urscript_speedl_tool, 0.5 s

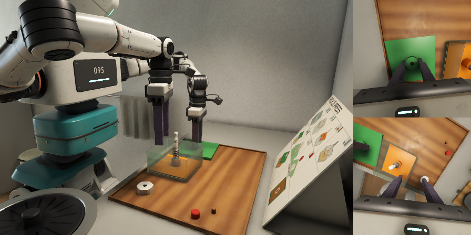R -44 238 658, 0 100 0, -16 0 -99, 68. L 85 358 891, 0 100 0, -33 0 -94, 43. Base. Camera 390, 0 26 97, 100 0 0

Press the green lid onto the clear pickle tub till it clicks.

speedl(in_tool([-0.068, 0.160, 0.132, -0.01, 0.00, -0.47]), a=5) # right
rq_move(120) # right
speedl(in_tool([0.000, 0.000, 0.000, 0.00, 0.00, 0.00]), a=5) # left
rq_move(189) # left
set_base([0.000, 0.000, 0.000])
